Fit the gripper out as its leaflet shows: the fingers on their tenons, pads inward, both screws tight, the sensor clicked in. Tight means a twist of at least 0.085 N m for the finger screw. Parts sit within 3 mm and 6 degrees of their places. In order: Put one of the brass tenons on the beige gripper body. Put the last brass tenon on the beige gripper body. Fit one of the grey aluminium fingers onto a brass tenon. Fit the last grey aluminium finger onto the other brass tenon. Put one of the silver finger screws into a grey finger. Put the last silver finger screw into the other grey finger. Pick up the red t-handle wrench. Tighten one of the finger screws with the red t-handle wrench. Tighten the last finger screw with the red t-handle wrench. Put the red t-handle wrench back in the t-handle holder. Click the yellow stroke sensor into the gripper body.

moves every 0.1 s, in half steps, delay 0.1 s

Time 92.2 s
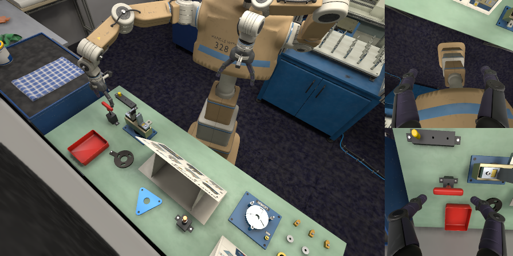C554 R398703437500600500579500439090t500446646i500553647e434616476 L554645423500600500405500531126t500575646i500426647e610566423

R503530505
R504540503
R503536505
R503522505t500504500i500494500
R504508503t500510500i500488500
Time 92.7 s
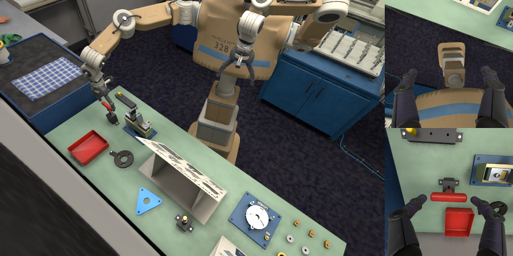C554 R398713437500600500579500439090t500447646i500553647e434622474 L554645423500600500405500531126t500575646i500426647e610566423

Rt500510500i500488500
Rt500508500i500495500
Rt500501501i500491500
Rt500512499i500474496
Rt500524497i500458490
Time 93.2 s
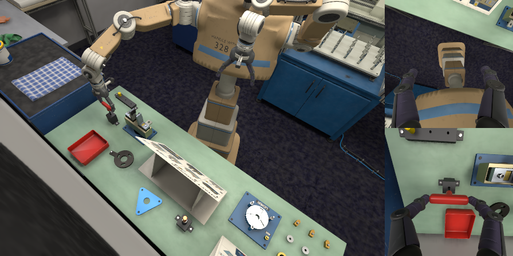C554 R398714437500600500579500439076t500452646i500545647e434622474 L554645423500600500405500531126t500575646i500426647e610566423

Rt500530495i500458488
Rt500534493i500456486
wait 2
R506482503t500532494i500455486
R506466503
R505440505
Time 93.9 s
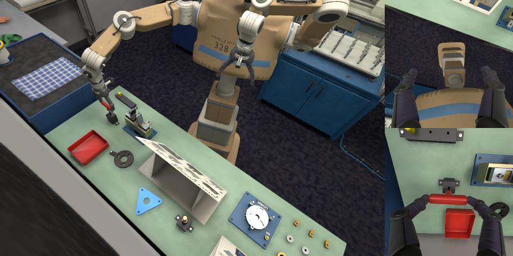C554 R398712437500600500579500439073t500453646i500543646e434620475 L554645423500600500405500531126t500575646i500426647e610566423

R506418503
R506406501500494500500
R508404497502480500500
R514416488502448500500
R520428473500416500500
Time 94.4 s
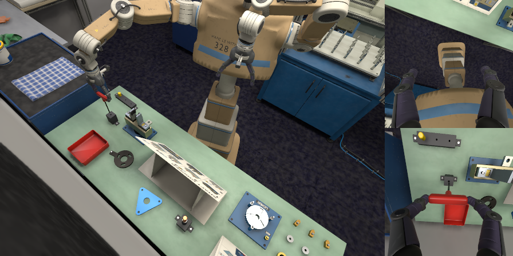C554 R398690436500600500586500448073t500453646i500543646e435607475 L554645423500600500405500531126t500575646i500426647e610566423

R528454460500396500500
R536478449502392500500
R543490442502390500500
R552496437500388500500
R561498442498390500500
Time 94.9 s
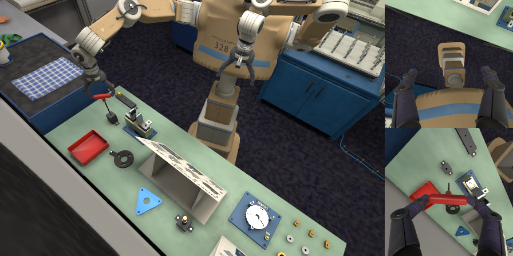C554 R408682420500600501586499551073t500453646i500543646e446604462 L554645423500600500405500531126t500575646i500426647e610566423

R568496449498388500500
R572496462498392500500e521494481
R577498469498392500500e516494486
R582498478498390500500e508484497
R585496488498390500500e504480503
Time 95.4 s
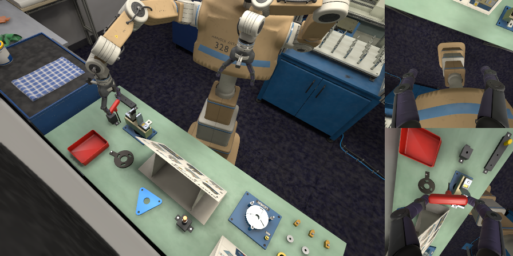C554 R427682409500600500499500600073t500453646i500543646e450600459 L554645423500600500405500531126t500575646i500426647e610566423

R587496497498388500500e501478508
R584496504498390498500e499486508
R577496511498390498500e499488506
R567496514500392500500e499492506
R551496511500398500500e502494502
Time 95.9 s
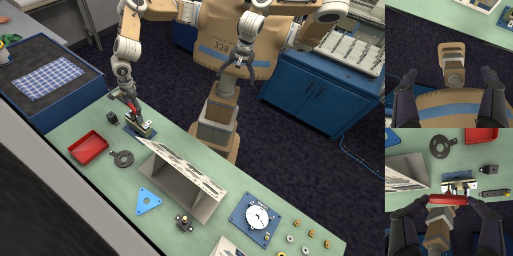C554 R446682409501600499419501558073t500453646i500543646e449595463 L554645423500600500405500531126t500575646i500426647e610566423

R535498511500412498500e504494499
R521502507500444498500e504496499
R512504504500476498500
R504502503
hold
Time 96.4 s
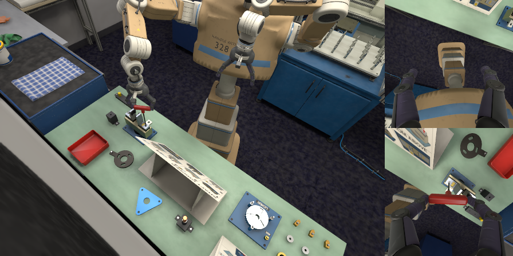C554 R452683411502600500400502507073t500453646i500543646e449594463 L554645423500600500405500531126t500575646i500426647e610566423

R504496503498500500500
R504496503
hold
hold
hold
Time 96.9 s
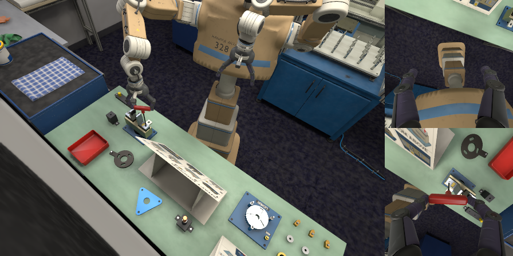C554 R452683411502600499400502507073t500453646i500543646e448594463 L554645423500600500405500531126t500575646i500426647e610566423

hold
hold
R502498502
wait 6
R504498503502500502500
R504502503
R504504501
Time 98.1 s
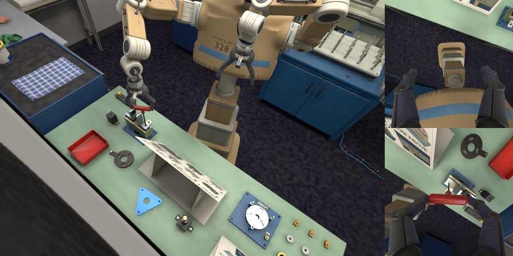C554 R452684411501600500400501507073t500453646i500543646e449595463 L554645423500600500405500531126t500575646i500426647e610566423

R502504502500504500500
R502504502500526500500
R504502503500554500500
R503500505500582500500
R503498505500602502500
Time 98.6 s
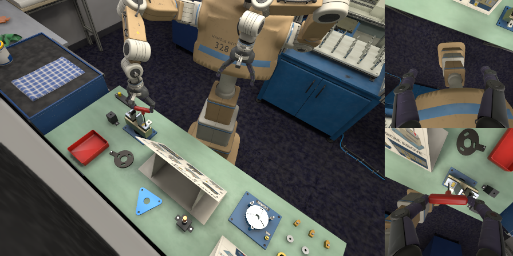C554 R452686410501600500410501543073t500453646i500543646e448597463 L554645423500600500405500531126t500575646i500426647e610566423

R505498505500612502500
R506498503500612500500
R504498503500612500500e503506494
R504498503500612500500
R506496503500614500500e505502493
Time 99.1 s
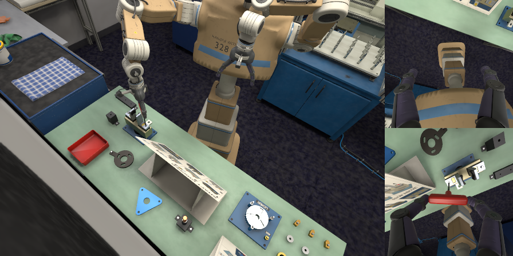C554 R452686411500600499492501600073t500453646i500543646e446600463 L554645423500600500405500531126t500575646i500426647e610566423

R506496503500612500500e507498493
R506498501500612500500e509496491
R504498501500612500500
R504496501500612500500e507500491
R504496501500612500500e509498491
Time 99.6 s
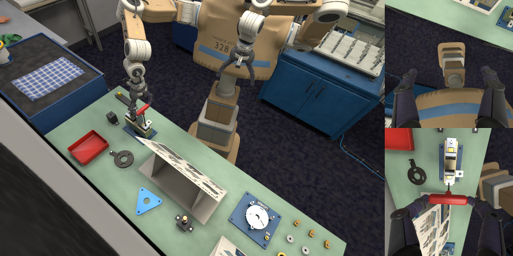C554 R452686410499600499583501556073t500453646i500543646e446600463 L554645423500600500405500531126t500575646i500426647e610566423

R504498501500610500500e509498491
R504496501500612500500
R502496500500612502500e510500489
R502498502500612500500e509496491
R502498502500612500500
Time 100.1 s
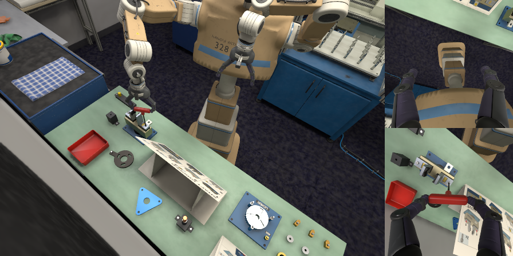C554 R452686410498600500594502466073t500453646i500543646e448599461 L554645423500600500405500531126t500575646i500426647e610566423

R502496502500612500500e507504491
R502496502500614500500
R502498502500614502500e507498495
R502498502500612502500
R504496503500610500500e503504496
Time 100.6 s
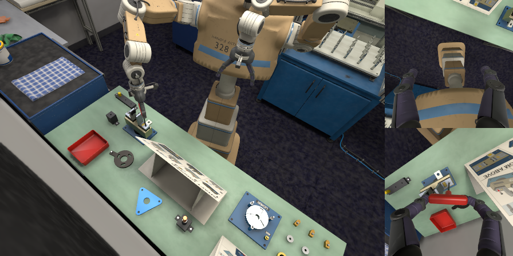C554 R452686410499600502505502400073t500453646i500543646e448600460 L554645423500600500405500531126t500575646i500426647e610566423

R501498504500610500500
R501496504500602502500e498508500
R501492504
R504488503500506500500
R504484501500482500500
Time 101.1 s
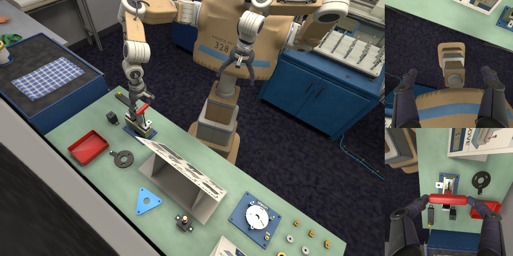C554 R452685410500600502445502417073t500453646i500543646e448601461 L554645423500600500405500531126t500575646i500426647e610566423

R504486503500472500500
R506494503500440500500
R506498503500406500500
R504496501500388500500
R504496501500386500500
